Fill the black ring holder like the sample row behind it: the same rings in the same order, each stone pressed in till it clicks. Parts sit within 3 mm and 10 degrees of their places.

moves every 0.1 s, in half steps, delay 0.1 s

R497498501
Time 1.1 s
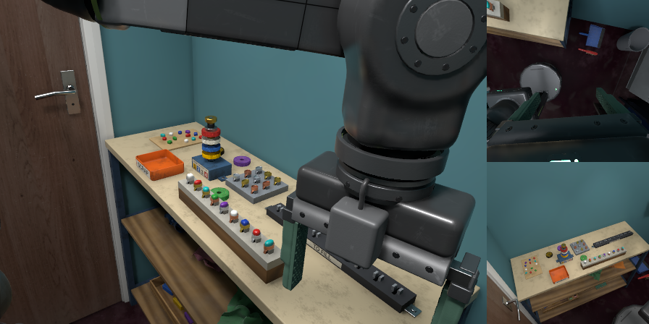C526 R522563304500600500577500436110e434483323

B502502500
B507507500
B514515500
R498500506 B522523500
B529530500
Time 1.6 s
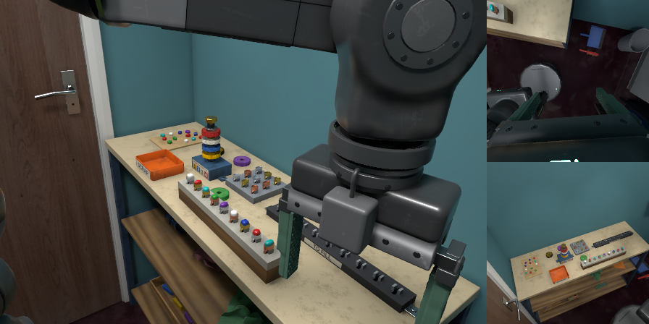C526 R520563311500600500577500436110e432483331

B534535500
B539540500
B543544500
B546547500
B547549500
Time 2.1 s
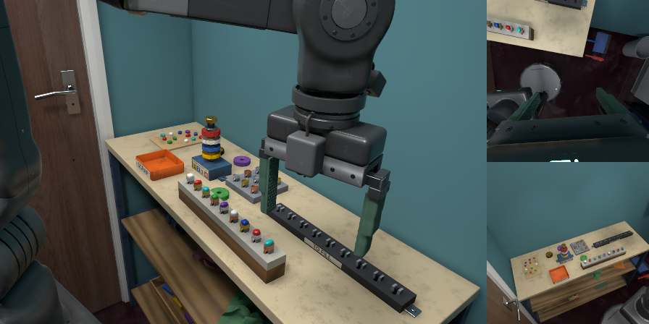C526 R517563342500600500577500436110e429483361

B547549500
B547548500
B545547500
B542544500
B538540500
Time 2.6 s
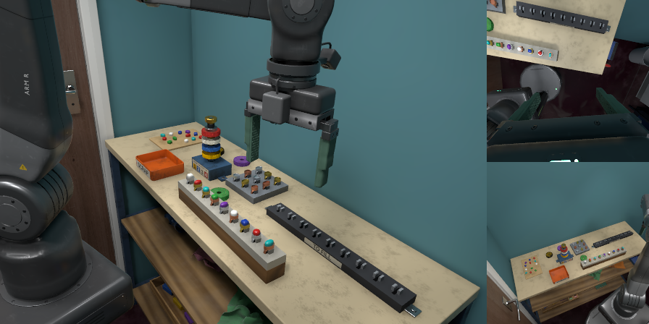C526 R513563380500600500577500436110e425483396

B533534500
B528528500
B521522500
B514515500
B507507500
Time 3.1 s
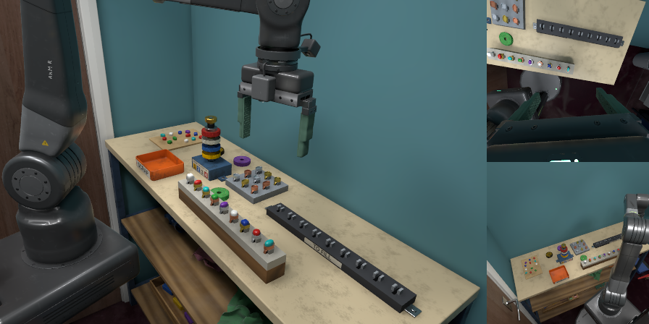C526 R511563397500600500577500436110e423483416

hold
hold
hold
hold
R490502518500500500460
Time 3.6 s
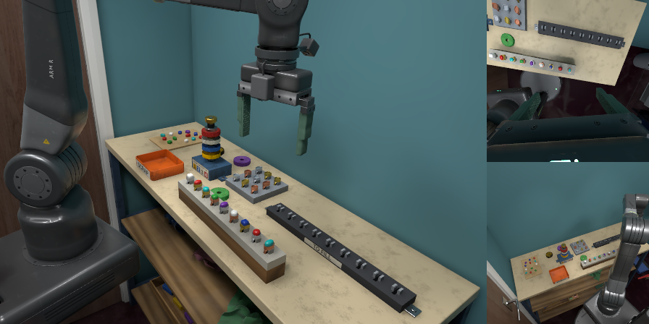C526 R511563397500600500577500436110e423483416

R482508536500500500460
R467514563500502500460
R457520587
R451524600500502500500
R450524602500506500460
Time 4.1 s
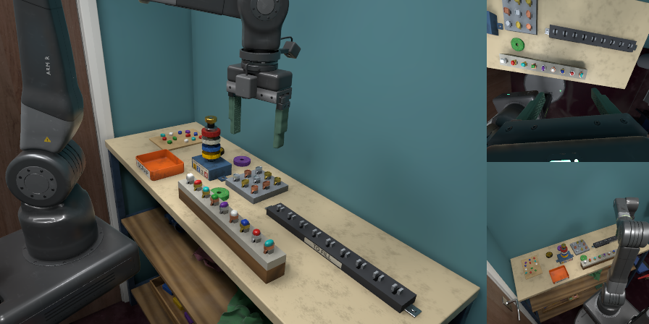C526 R502568415500600500576500435070e414481419

R450524602500508500460
R450526602502510501470
R450526602503512499500
R450526602502516501500
R450526602502520501500
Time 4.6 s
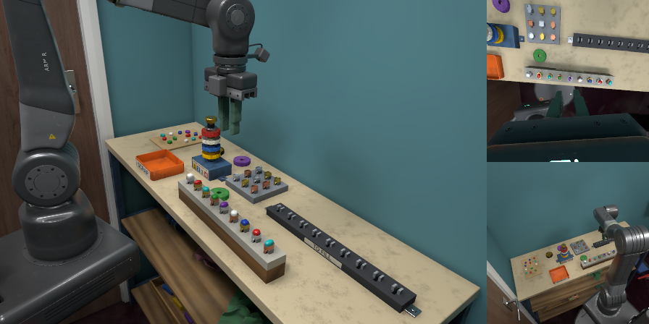C526 R489575442500600499569500428021e407480420

R452526602502522501500
R452526604502524501500
R452526604502528501500
R452528602502530501500
R452528602500532500500
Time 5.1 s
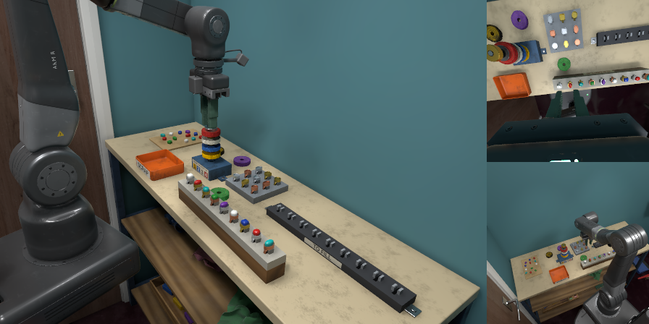C526 R476582469500600500550500414021e408481424

R452528602500534500500
R452528602502536501500
R452528602502536501500
R452528602502536501500
R452528602502536501500
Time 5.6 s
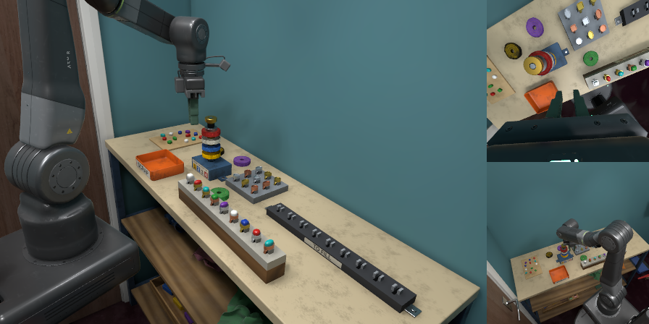C526 R463590496500600499520499402021e412483437

R452530602502536501500
R452530602502536501500
R452530602502534501500
R453530600502530501500
R453532600502528501500
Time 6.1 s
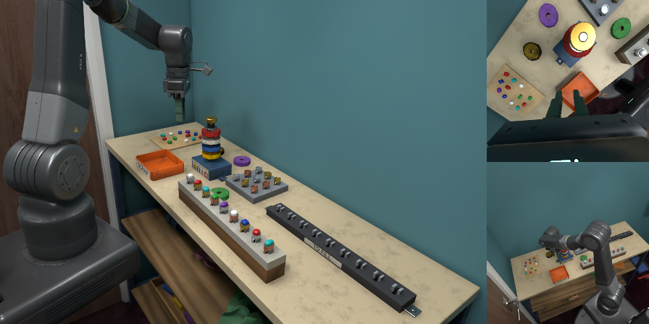C526 R450598523500600499489499401021e412488456

R453532600502526501500
R453532600502524501500
R453534598502520501500
R453536598502518501500
R454538597500516500500
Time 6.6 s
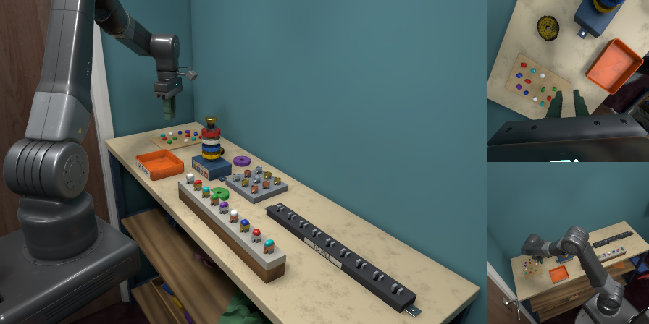C526 R437607550500600499469499405021e410499477

R457538595500512500500
R460540586502508501500
R466540571503506499500
R476532547503504499500
R488522525502502501500
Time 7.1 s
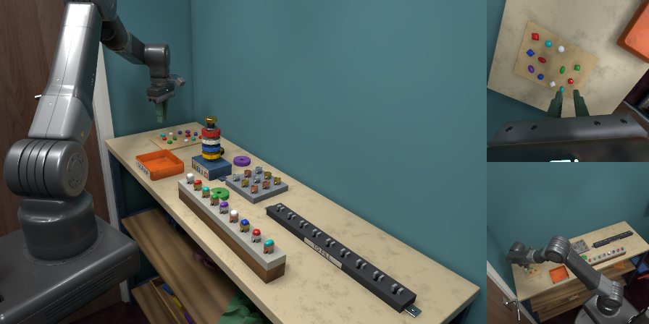C526 R427619572500600499461499408021e406513494

R495512509
R499508502
hold
R501500498
hold
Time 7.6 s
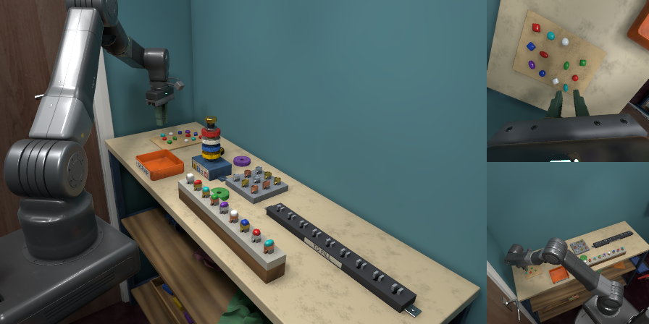C526 R427620573500600500461500408021e405515496

hold
hold
hold
R500496494
hold
hold
R501498498
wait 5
R499504502500504500500
R498512508500506500500
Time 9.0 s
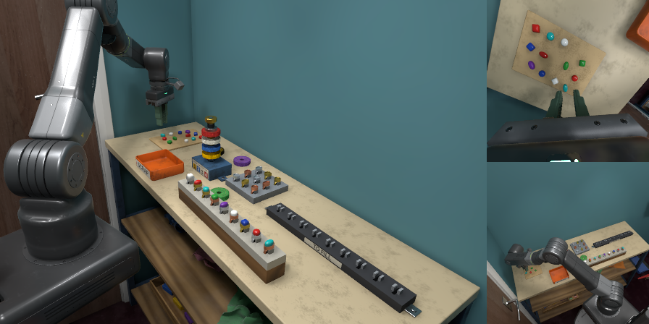C526 R427620573500600500461500408021e405515496

R497516510500506500500
R498516506
R499520502
R499528497
R499528497
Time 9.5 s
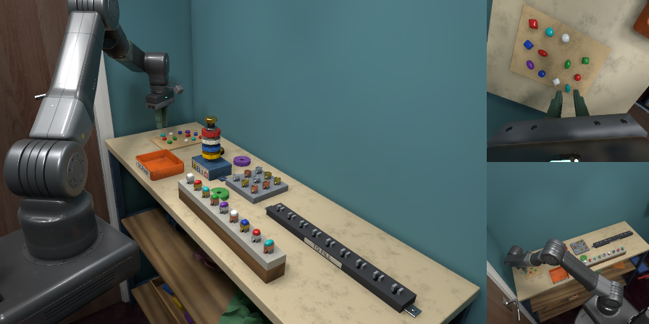C526 R426626575500600499458499409021e405518499

R501526498
R501522498
R501516496
R501508498
R501504498
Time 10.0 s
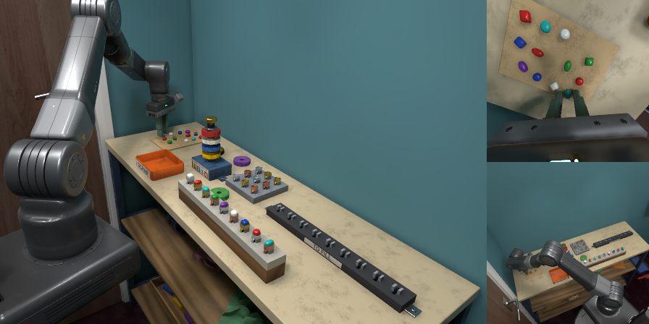C526 R426632575500600499458500409021e405521501

hold
hold
R501498496500500500479
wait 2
R499498497
hold
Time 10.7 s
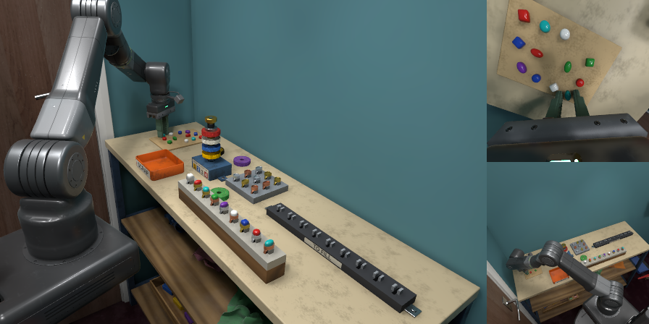C526 R426633575500600499458499409017e406521501

hold
hold
hold
R501480498
R503460497
R521442486
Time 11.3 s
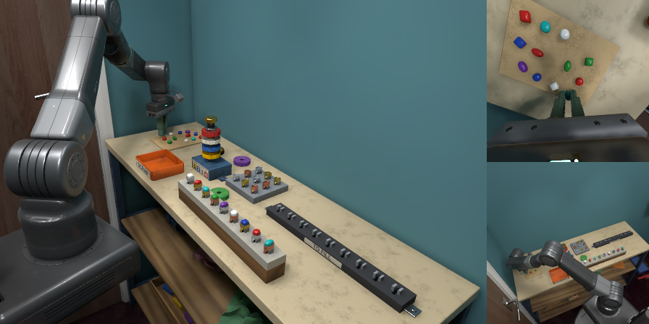C526 R426629575500600499458500409010e405519500

R546438475
R574448461502498501500
R590464449500494500500
R599476446500490500500
R601484447500484500500
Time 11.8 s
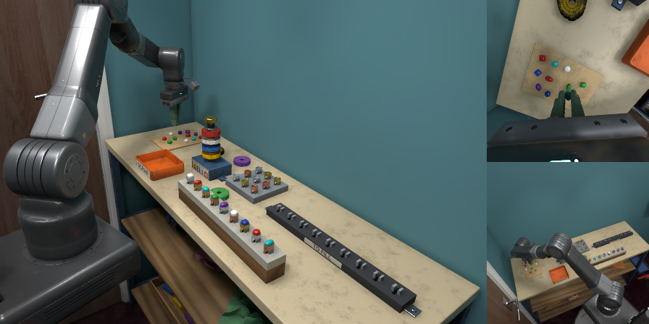C526 R446617564500600500462500408010e415511491

R602490445500478500500
R601490442498472499500
R599490440499470497500
R596492437501470498500
R592492431500470500500
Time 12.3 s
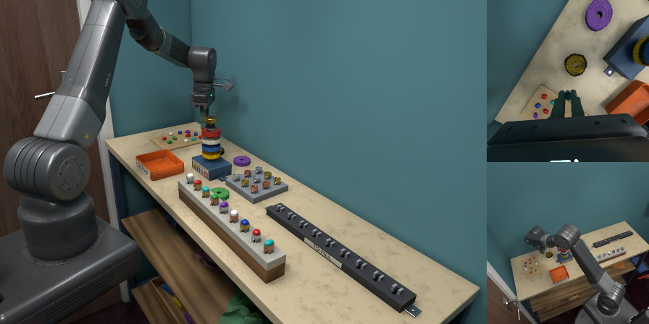C526 R473615549500600500486500401010e428508484

R585492425500470500500
R580492416500470500500
R575492411500470500500
R568492406501470498500
R561492404499470497500
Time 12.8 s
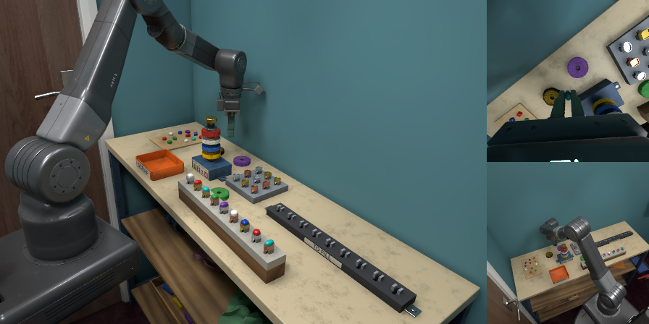C526 R494613527500600501514501401010e438504473

R554492400498470499500
R548492396498470499500
R543494392500470500500
R541494391500470500500
R541498393498470499500
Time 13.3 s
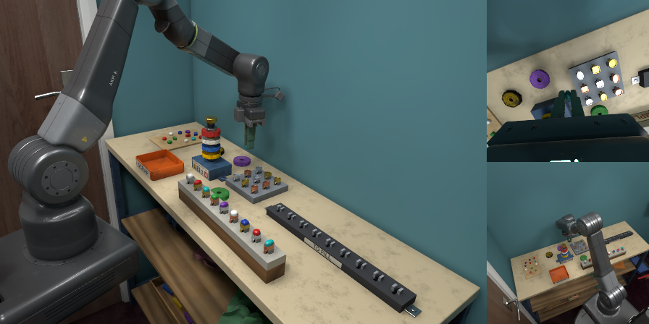C526 R507612499500600501541501409010e444499459

R540502395498470499500
R537508405500476500500
R531514418500482500500
R520518444499486497500
R510520470498492499500
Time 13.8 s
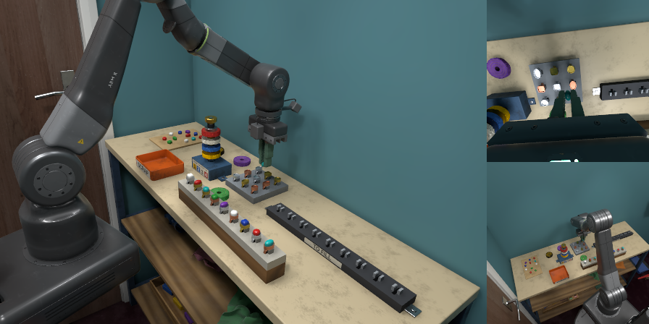C526 R517615476500600500559500419010e449498450

R502514488500496500500
R499508496
hold
R498500499
hold
hold
